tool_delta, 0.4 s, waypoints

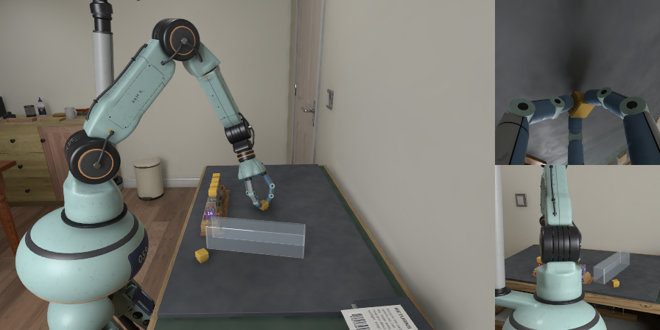R 40 488 926, 30 89 -33, 57 -45 -69, 20, tips 0 -14 143, 19 7 145, -18 7 145. Base. Camera 529, -1 36 93, 100 2 0

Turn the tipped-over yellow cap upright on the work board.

R500496508498501500485t500502499i486498494m514498494 B500500500
